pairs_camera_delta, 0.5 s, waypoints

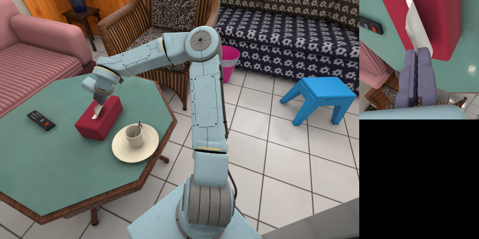R -333 -74 736, -47 46 75, 84 50 22, 2. Base. Camera 1160, 0 -65 -76

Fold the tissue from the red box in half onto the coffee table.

position x=-11 y=-20 z=-21 rotation rx=-2.7 ry=+6.7 rz=-5.6 grip=-1 | base forward=+0 left=+0 turn_left=+0.0
